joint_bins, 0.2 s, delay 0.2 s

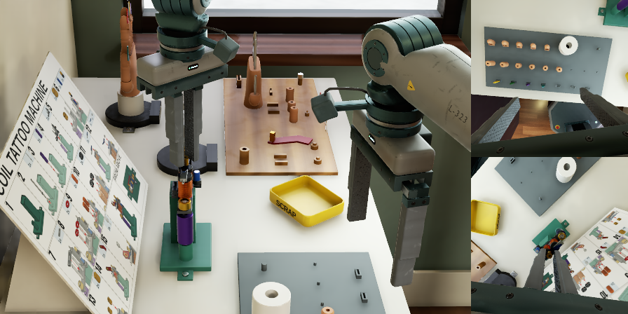R joints 85 18 -87 72 84 -89 -62, 719 -88 172, 0 0 -100, 91 42 0, 17. L joints 72 42 -73 118 81 -100 73, 527 196 177, 0 0 -100, 0 -100 0, 128. Torso joints 762. Base. Camera 914 925 767, -23 -83 -50, -97 25 1

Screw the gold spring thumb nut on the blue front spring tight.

128 128 128 128 128 128 129 0 128 128 128 128 128 128 128 255 128 128 128 128
